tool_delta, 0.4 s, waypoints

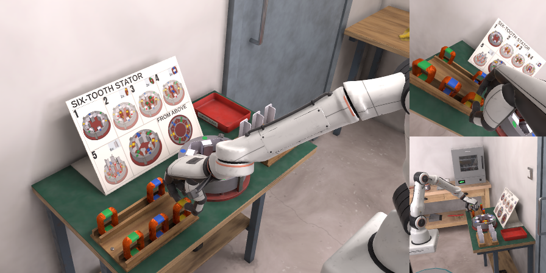R -22 900 855, -4 100 3, -70 -5 71, 7, tips 24 44 155, 25 84 157, 9 62 105, -14 57 94, -30 55 84. Base. Camera 961, 3 61 79, 100 -4 0

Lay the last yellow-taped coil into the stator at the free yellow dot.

R500500500500500500493t502516493i503486492m500500493r500500494l501501494
